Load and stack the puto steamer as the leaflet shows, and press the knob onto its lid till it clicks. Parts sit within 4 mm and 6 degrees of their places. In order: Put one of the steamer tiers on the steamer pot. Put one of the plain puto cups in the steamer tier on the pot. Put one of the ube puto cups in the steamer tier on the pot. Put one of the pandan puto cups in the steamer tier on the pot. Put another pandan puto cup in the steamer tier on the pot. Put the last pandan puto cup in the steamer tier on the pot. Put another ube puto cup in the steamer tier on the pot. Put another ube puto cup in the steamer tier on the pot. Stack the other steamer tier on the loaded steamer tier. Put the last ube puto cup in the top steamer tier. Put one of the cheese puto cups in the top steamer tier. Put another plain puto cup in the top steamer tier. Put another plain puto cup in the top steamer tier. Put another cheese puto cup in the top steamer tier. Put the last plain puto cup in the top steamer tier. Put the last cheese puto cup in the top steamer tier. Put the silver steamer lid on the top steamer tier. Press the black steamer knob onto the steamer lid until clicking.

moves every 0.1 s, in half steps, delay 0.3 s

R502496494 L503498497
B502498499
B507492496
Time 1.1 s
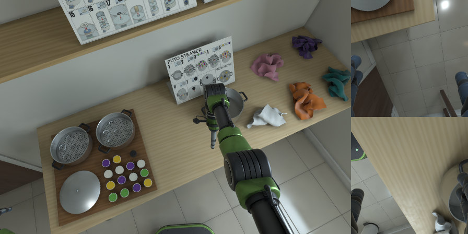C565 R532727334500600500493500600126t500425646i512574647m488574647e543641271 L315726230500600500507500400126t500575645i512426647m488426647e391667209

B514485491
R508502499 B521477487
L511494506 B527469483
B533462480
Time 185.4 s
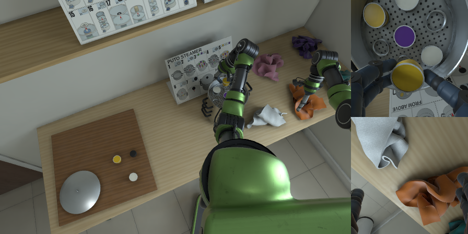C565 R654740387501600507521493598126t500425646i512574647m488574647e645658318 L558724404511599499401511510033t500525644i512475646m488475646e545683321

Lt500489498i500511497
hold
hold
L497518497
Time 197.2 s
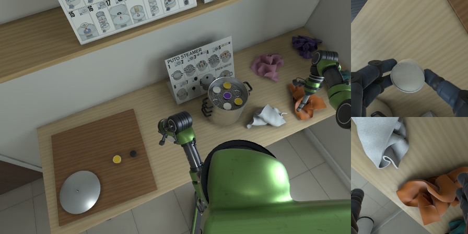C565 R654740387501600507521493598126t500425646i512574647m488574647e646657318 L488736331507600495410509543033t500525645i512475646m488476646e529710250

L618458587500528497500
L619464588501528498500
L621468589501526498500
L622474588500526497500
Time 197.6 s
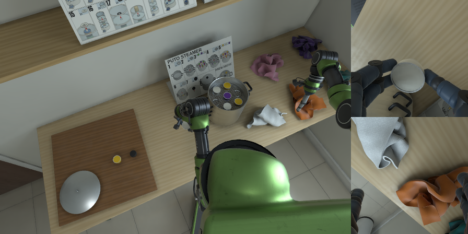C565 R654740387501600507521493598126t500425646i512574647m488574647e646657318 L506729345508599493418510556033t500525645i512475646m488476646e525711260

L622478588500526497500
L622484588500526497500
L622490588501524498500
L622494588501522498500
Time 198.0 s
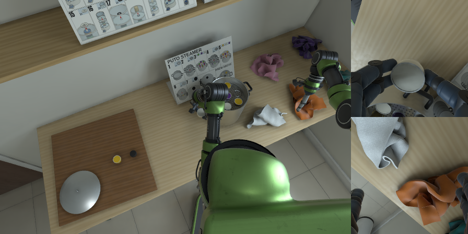C565 R654740387501600507521493598126t500425646i512574647m488574647e646657318 L525725359507599492427510568033t500525645i512475646m488476646e527709274

L622496588501522498500
L622498588501522498500
L622498588501520498500
L618500587501518498500
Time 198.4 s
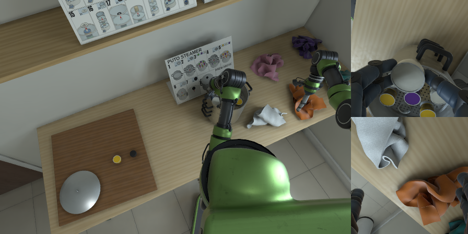C565 R654740387501600507521493598126t500425646i512574647m488574647e646658318 L544724374506599491437511577033t500525645i512475646m488476646e533705288

L615500584501516498500
L601506573501512498500
L579514558501510498500
L553518539
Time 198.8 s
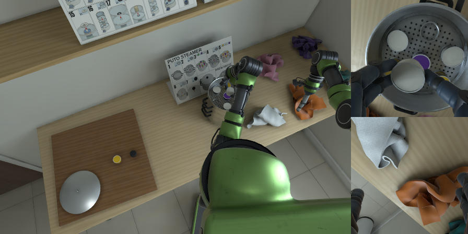C565 R654740387501600507521493598126t500425646i512574647m488574647e645658318 L563724388505599490446511583033t500525645i512475646m488476646e541698301

hold
L511506506
hold
L500498497501500498500
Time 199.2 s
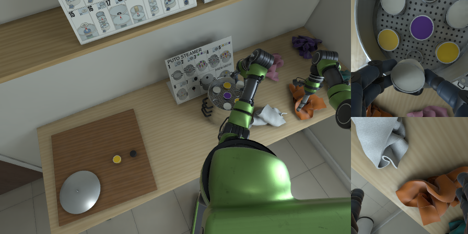C565 R654740387501600507521493598126t500425646i512574647m488574647e645658318 L576726398505599489450512586033t500525645i512475646m488476646e548690311

hold
L498502499
L497518500
L497540500501500498500
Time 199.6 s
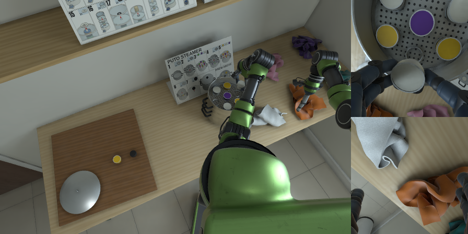C565 R654740387501600507521493598126t500425646i512574647m488574647e645658317 L577727398505599490451512586033t500525645i512475646m488476646e549690311

L497566500
L498582499
L498578499
L500562497
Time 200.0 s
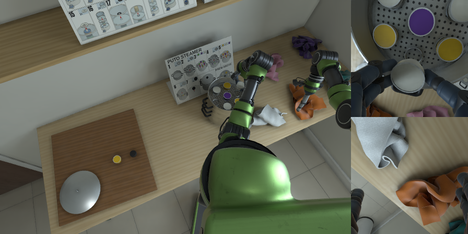C565 R654740387501600507521493598126t500425646i512574647m488574647e646658318 L577730399506599490451512586033t500525645i512475646m488476646e549690311

L500536497
L500518497
hold
hold
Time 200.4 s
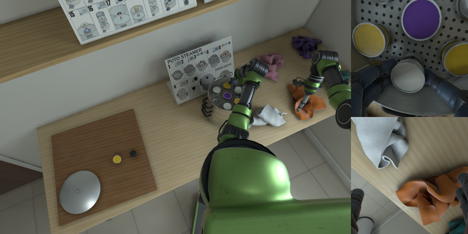C565 R654740387501600507521493598126t500425646i512574647m488574647e646658318 L577742399506599490451512586033t500525645i512475646m488476646e548691309

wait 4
L497496497
hold
hold
hold
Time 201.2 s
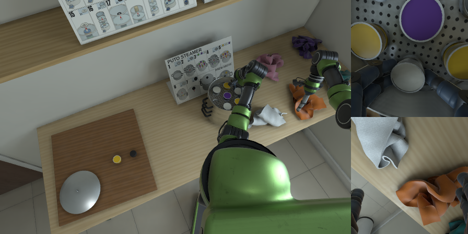C565 R654740387501600507521493598126t500425646i512574647m488574647e646658318 L577744399506599490451512586033t500525645i512475646m488476646e548692309

Lt500493498i500505499m500505498
Lt500498500i500502500m500502500
Lt500501500i500499500m500499500
Lt500502500i500498500m500498500
Lt500503500i500497500m500497500
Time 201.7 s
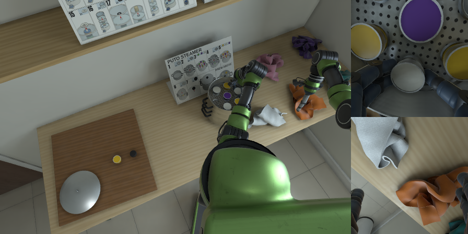C565 R654740387501600507521493598126t500425646i512574647m488574647e646658318 L576744399506599490451511586033t500525645i512475646m488476646e548692309

Lt500503500i500497500m500496500
Lm500497500
hold
L500496497t500502500i500499500m500498500
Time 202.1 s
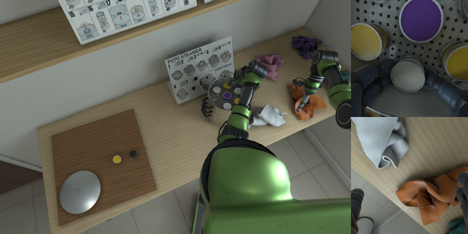C565 R654740387501600507521493598126t500425646i512574647m488574647e646658318 L576744399506599490451512586038t500528645i512472646m488474646e548692309

L500478497
L498454496i500499500
L488424493m500499500
L472406484500498500500
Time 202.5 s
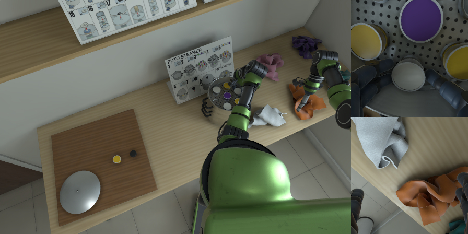C565 R654740387501600507521493598126t500425646i512574647m488574647e646658318 L576743399506599490451511586043t500530645i512470646m488471646e548692309

L439414467500496500500
L406438451500492500500
L380466437499488502500
L369482433499486502500
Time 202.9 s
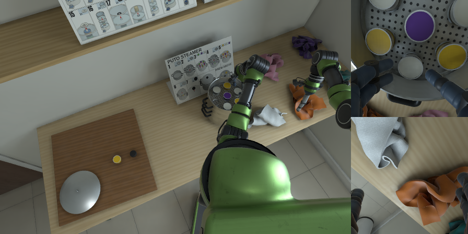C565 R654740387501600507521493598126t500425646i512574647m488574647e645658318 L574732398506599491450511586045t500531645i512470646m488470646e547692309

L366492430499484502500
L366498430499484502500
L367502432499482502500
L367506432499482502500
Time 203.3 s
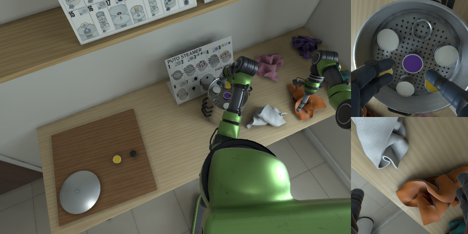C565 R654740387501600507521493598126t500425646i512574647m488574647e646658318 L556726389507599491445511583045t500531645i512470646m488470646e540698302

L367508432500480500500
L366512430502480501500
L366516430500478503500
L368522430500478503500
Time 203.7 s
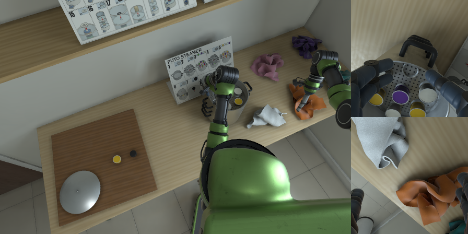C565 R654740387501600507521493598126t500425646i512574647m488574647e646658318 L535726378507599492437511577045t500531645i512470646m488470646e531704292

L370526431499478502500
L371530433499476502500
L371534433499476502500
L371534433500476503500
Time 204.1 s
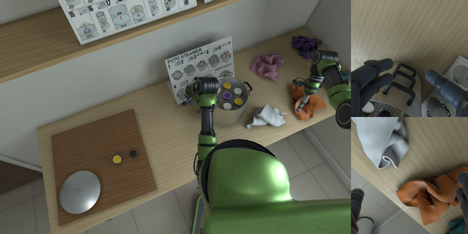C565 R654740387501600507521493598126t500425646i512574647m488574647e646658318 L513729367508599493429510569045t500531645i512470646m488470646e525707281

L371536433500476503500
L371536433500476503500
L371536433500476503500
L373536431500476503500
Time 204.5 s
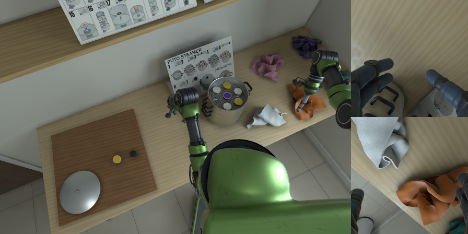C565 R654740387501600507521493598126t500425646i512574647m488574647e646657318 L493735357509599494420511559045t500531645i512470646m488470646e522709273

L373536431500476503500
L371536433500478503500
L371536433500478503500
L370536434500478503500
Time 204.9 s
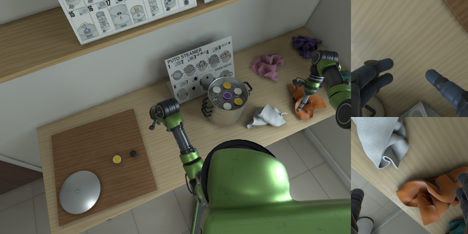C565 R654740387501600507521493598126t500425646i512574647m488574647e646657318 L472741347509599495413510548045t500531645i512470646m488470646e520710268

L371536433500478503500
L371536433500480503500
L371536433500480503500
L371536433500482503500
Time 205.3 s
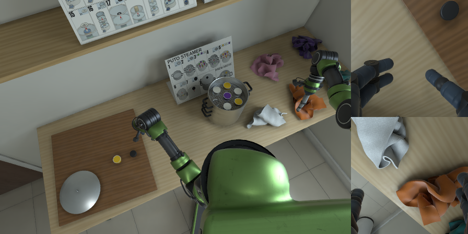C565 R654740387501600507521493598126t500425646i512574647m488574647e646657318 L452747336509600497408510537045t500531645i512470646m488470646e518710267

L373540434500482503500
L375542435500484503500
L380548437500486503500
L391554444502488501500
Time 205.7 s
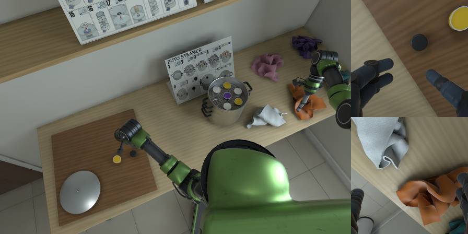C565 R654740387501600507521493598126t500425646i512574647m488574647e646657318 L431753326509600498404509527045t500531645i512470646m488470646e511709269

L418556455
L443554468499494502500
L471538481
hold
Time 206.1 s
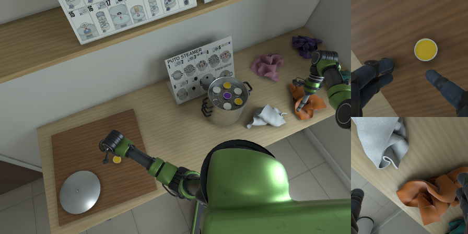C565 R654740387501600507521493598126t500425646i512574647m488574647e646657318 L412761316509600499402509519045t500531645i512470646m488470646e501706271

L498506496
L501500498502500501500
hold
hold
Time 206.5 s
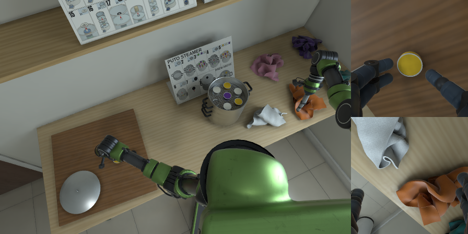C565 R654740387501600507521493598126t500425646i512574647m488574647e646657318 L407767313509600498402509517045t500531645i512470646m488470646e496705272

hold
L501518498
L503538497
L503550497
L503548497499502502500
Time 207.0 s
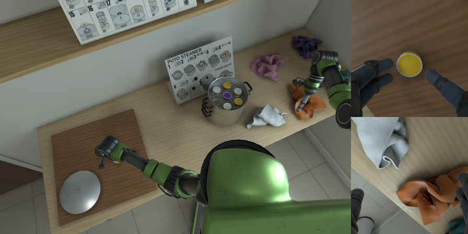C565 R654740387501600507521493598126t500425646i512574647m488574647e646657318 L407768313509600499402509517045t500531645i512470646m488470646e496705272

L501534496
hold
hold
hold
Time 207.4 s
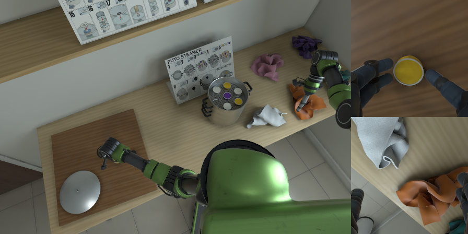C565 R654740387501600507521493598126t500425646i512574647m488574647e646657318 L407774313509600499402509517045t500531645i512470646m488470646e496704272

L501498498
hold
Lt500496500i500505500m500505500
hold
Lt500496500i500505500
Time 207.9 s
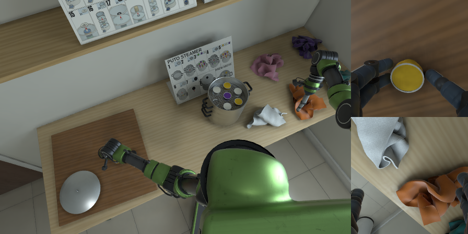C565 R654740387501600507521493598126t500425646i512574647m488574647e646657318 L407777313508600498402508518045t500531645i512470646m488470646e495704272

Lt500499500i500501500m500501500
Lt500495499i500504499m500504499
Lt500490497i500507498m500507498
Lt500488497i500509498m500509498
Li500509498m500509498
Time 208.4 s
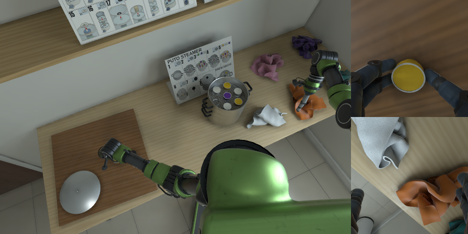C565 R654740387501600507521493598126t500425646i512574647m488574647e646657318 L407777313508600498402508518037t500528645i512474647m488474646e495704272

L501486498t500489498i500510498m500510498
L501464498t500489497
L509436502
L522410508500504500500
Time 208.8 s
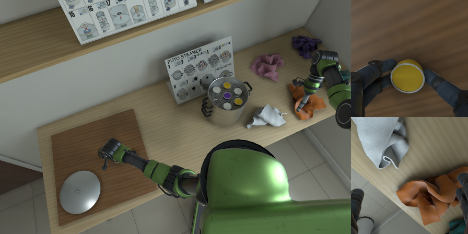C565 R654740387501600507521493598126t500425646i512574647m488574647e646657318 L407777313508600498402508518034t500525644i512475646m488475646e495704272

L544398519501510498500
L571400533501514498500
L597412546500518497500
L615428556498522499500
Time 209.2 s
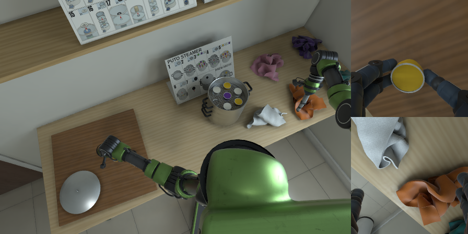C565 R654740387501600507521493598126t500425646i512574647m488574647e646657318 L408767314508600498402508519034t500525645i512475646m488475646e497705272

L624440561498524499500t500490497
L630450563500526497500
L630454563500526497500
L631456564500528497500
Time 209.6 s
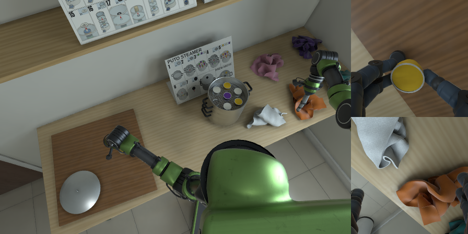C565 R654740387501600507521493598126t500425646i512574647m488574647e646657318 L423753322508600497405508529033t500525645i512475646m488475646e505707270

L631458564501530498500
L631458564501532498500
L632458563500532497500
L631458564500532497500
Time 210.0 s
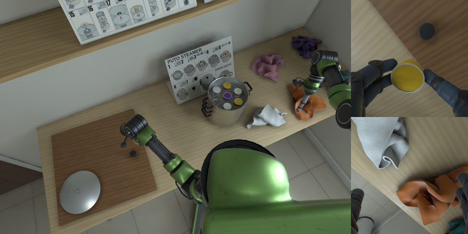C565 R654740387501600507521493598126t500425646i512574647m488574647e646657318 L443746332507600496410509542034t500525645i512475646m488475646e514709268

L631458564500532497500
L631458564500534497500
L631458564500534497500
L631458564500534497500
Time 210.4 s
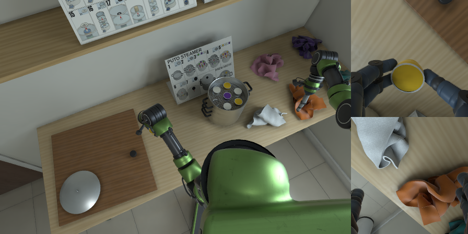C565 R654740387501600507521493598126t500425646i512574647m488574647e646657318 L464739343507600494419509557034t500525645i512475646m488475646e519710267

L631458564500532497500
L631458564500532497500
L631458567501532498500
L633462566500532497500
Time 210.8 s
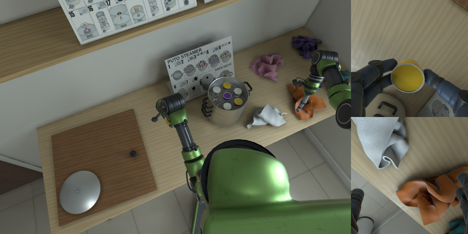C565 R654740387501600507521493598126t500425646i512574647m488574647e646657318 L484733353506600492431510571034t500525645i512475646m488475646e521710269

L633466566500530497500
L634472564500528497500
L633478566501526498500
L635484565501524498500
